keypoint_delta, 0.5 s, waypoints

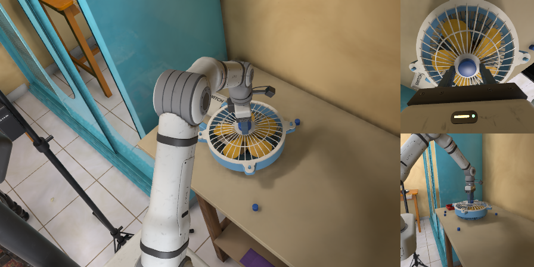R -8 966 785, 0 100 1, 1 1 -100, 58. Camera 1095, -12 78 61, 99 16 0

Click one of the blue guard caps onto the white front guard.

R459467486496500475505500526
